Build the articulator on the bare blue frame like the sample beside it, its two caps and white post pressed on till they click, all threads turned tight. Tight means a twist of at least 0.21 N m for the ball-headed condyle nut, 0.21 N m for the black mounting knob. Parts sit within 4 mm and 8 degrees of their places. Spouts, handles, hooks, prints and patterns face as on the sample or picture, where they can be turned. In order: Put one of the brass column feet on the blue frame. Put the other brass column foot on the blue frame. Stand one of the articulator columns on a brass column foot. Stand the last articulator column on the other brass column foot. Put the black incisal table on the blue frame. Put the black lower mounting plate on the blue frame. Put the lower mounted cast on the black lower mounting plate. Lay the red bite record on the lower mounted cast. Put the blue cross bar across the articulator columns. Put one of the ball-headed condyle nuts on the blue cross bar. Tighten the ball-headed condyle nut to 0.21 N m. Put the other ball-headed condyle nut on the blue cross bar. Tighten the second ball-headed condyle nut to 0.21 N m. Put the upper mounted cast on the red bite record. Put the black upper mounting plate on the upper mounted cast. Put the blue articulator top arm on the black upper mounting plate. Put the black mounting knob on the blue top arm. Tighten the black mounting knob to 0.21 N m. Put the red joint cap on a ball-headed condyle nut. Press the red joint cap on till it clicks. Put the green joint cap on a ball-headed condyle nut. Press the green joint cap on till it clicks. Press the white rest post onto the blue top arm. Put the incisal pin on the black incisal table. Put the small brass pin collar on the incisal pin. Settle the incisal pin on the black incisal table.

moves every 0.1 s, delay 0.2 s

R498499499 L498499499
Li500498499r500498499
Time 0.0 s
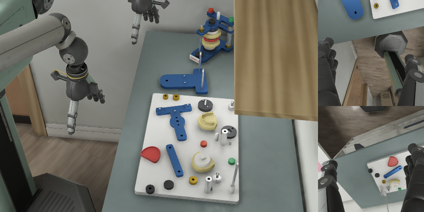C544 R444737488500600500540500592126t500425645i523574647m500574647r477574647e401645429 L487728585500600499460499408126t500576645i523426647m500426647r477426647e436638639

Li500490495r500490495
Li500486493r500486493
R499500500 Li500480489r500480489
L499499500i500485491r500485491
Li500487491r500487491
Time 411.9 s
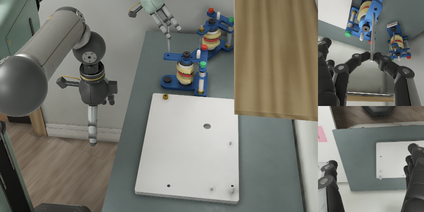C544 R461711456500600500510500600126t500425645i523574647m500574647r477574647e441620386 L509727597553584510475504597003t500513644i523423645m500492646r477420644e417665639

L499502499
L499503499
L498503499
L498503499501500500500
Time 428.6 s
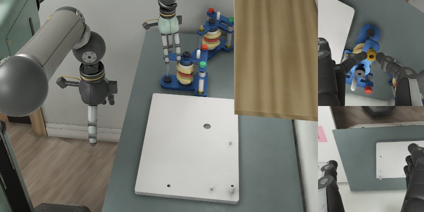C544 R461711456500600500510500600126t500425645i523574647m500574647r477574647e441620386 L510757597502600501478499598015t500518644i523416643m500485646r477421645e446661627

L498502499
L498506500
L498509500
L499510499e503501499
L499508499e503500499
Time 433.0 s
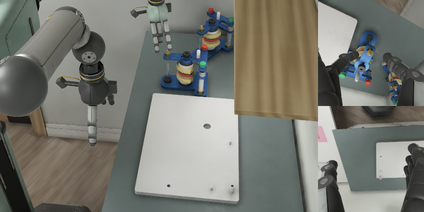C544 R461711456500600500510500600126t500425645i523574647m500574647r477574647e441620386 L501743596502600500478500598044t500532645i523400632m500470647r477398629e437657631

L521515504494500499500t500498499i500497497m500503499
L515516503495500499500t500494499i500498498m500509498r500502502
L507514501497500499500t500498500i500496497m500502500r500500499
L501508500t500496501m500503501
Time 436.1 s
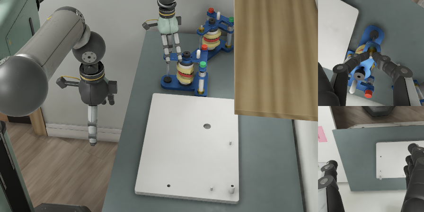C544 R461711456500600500510500600126t500425645i523574647m500574647r477574647e441620386 L510760598503600491478509597004t500512645i523400631m500490647r477400632e443662629

L499498498i500506505r500507505
L499497498i500506505r500507504
L499497498i500506504r500507504
L499497498r500507504e503496498
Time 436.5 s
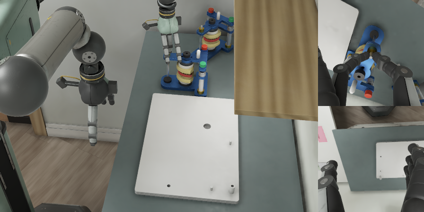C544 R461711456500600500510500600126t500425645i523574647m500574647r477574647e441620386 L510760598503600491478509597003t500511645i523407637m500491647r477409638e443662629

Li500503502r500507504
Li500504503r500506503
Lr500507503
Li500501501
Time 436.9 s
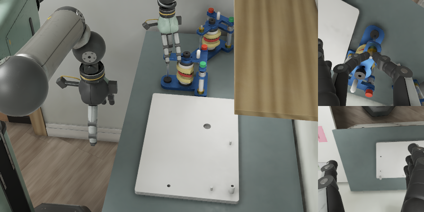C544 R461711456500600500510500600126t500425645i523574647m500574647r477574647e441620386 L510759597503600491478509597003t500511645i523412640m500491647r477418643e443661629

Li500498499r500503502
L499498500499500500500
L499498500498500501500
L498499500498500501500
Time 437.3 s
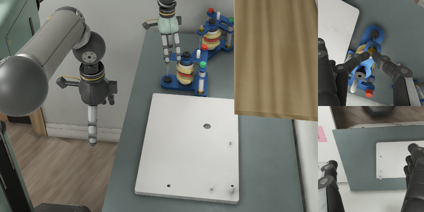C544 R461711456500600500510500600126t500425645i523574647m500574647r477574647e441620386 L510759598503600491478510597003t500511645i523412641m500491647r477422645e443661629

L498499500498500501500
hold
L499499499
L499500498
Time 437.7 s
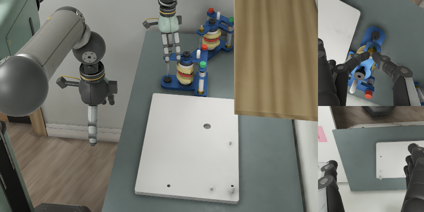C544 R461711456500600500510500600126t500425645i523574647m500574647r477574647e441620386 L510759598502599488478512597003t500511645i523411640m500491647r477422645e443661629

L499501499
hold
hold
hold
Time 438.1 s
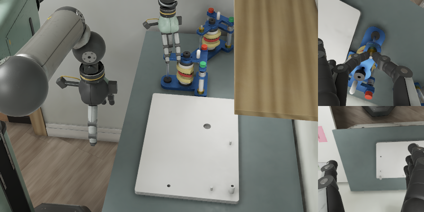C544 R461711456500600500510500600126t500425645i523574647m500574647r477574647e441620386 L510760598502599488478512597003t500511645i523411640m500491647r477422645e443661628

Lt500497499m500505498
L499499499500499500500t500499500m500501500
L499499499500500500500t500501500m500499500
hold
L498499499t500501500m500499500
Lt500502500
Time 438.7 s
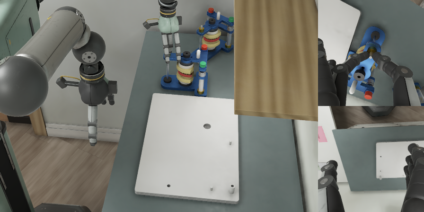C544 R461711456500600500510500600126t500425645i523574647m500574647r477574647e441620386 L510760598501599488478512597007t500513645i523411640m500488647r477422645e443661628

Lt500506499i500499499m500495499r500498499
Lt500508499i500493495m500492499r500487493
Lt500510500i500492494m500490500r500484490
Lt500511500i500492494m500489500r500484490
Lt500512500i500495496m500489500r500488491
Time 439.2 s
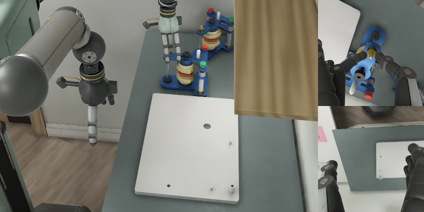C544 R461711456500600500510500600126t500425645i523574647m500574647r477574647e441620386 L510760598501599488478512597020t500520645i523406636m500482647r477412640e443661628

Lm500491500r500491494
Lt500506500i500496496r500494495
L499495499i500496496r500496497
L499488499
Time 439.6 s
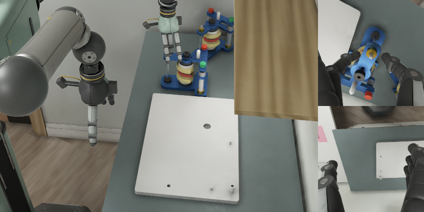C544 R461711456500600500510500600126t500425645i523574647m500574647r477574647e441620386 L510760598501599488478512597042t500530645i523401633m500471647r477400631e443661628

L498480499i500498498
L497474498
L494468497
L489464497i500498498
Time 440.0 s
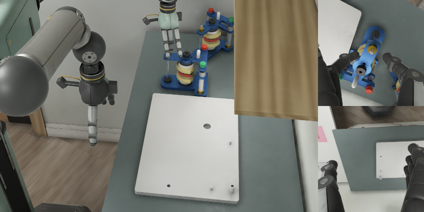C544 R461711456500600500510500600126t500425645i523574647m500574647r477574647e441620386 L510752598502599488478512597044t500532645i523403634m500470647r477397629e441659629

L483466495i500497497
L478474494
L481487495
L487500497i500495496
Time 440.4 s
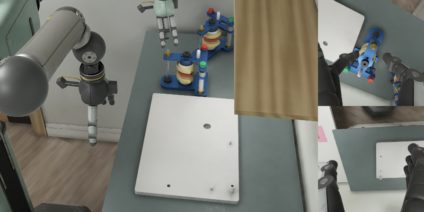C544 R461711456500600500510500600126t500425645i523574647m500574647r477574647e441620386 L503739596502599488478512597044t500532645i523405636m500470647r477397629e435658633

L494505498
L498503498i500496497
Li500496496
Li500496497
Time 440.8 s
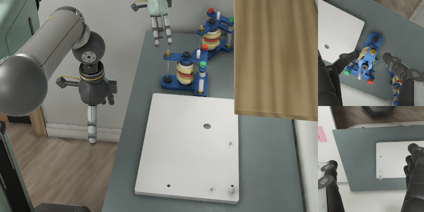C544 R461711456500600500510500600126t500425645i523574647m500574647r477574647e441620386 L500740596502599488478512597044t500532645i523401632m500470647r477397629e433659633

hold
hold
hold
hold
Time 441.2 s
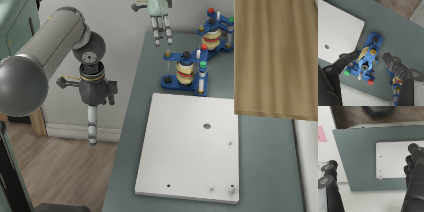C544 R461711456500600500510500600126t500425645i523574647m500574647r477574647e441620386 L500740596501599488478512597044t500532645i523398630m500470647r477397629e433659634

hold
hold
hold
hold
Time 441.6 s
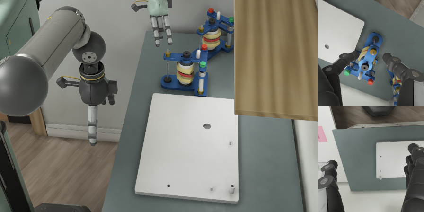C544 R461711456500600500510500600126t500425645i523574647m500574647r477574647e441620386 L500740596501599488478512597044t500532645i523398629m500470647r477397629e433659633

hold
hold
hold
hold
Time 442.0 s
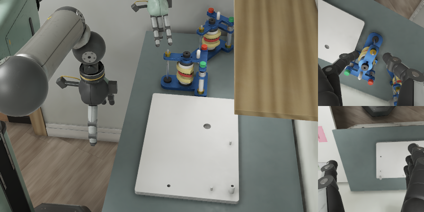C544 R461711456500600500510500600126t500425645i523574647m500574647r477574647e441620386 L500740596501599488478512597044t500532645i523398629m500470647r477397629e433659633

done
